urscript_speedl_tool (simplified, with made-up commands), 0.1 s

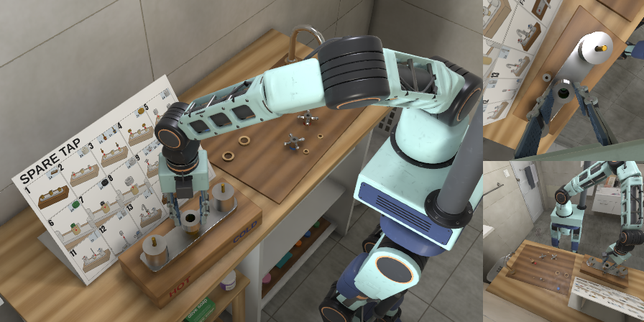R -121 999 688, 0 100 -1, 100 0 7, 43. Base. Camera 1126, -1 76 65, 100 1 0

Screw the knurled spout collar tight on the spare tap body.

speedl(in_tool([0.000, 0.000, 0.000, 0.01, -0.01, 0.69]), a=5)
rq_move(195)
set_base([0.000, 0.000, 0.00])
